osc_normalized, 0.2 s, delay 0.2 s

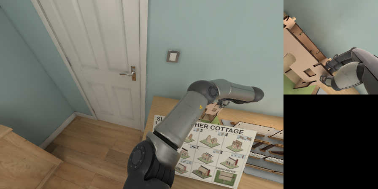R -305 -624 182, 0 0 -100, -4 -100 0, 7, tips 12 29 104, 20 48 106, 5 49 105, -8 34 56. Base. Head -75 40. Camera 70 -85 630, 21 -74 -64, -96 -27 0

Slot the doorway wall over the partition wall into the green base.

[0.000, 0.000, 0.000, 0.000, 0.000, 0.000, 1.00, 0.004, 0.019, -0.002, 0.001, 0.007, -0.002, 0.000, -0.012, 0.000, 0.000, 0.000, 0.000, 0.000, 0.000, 0.000, 0.000, 0.000]
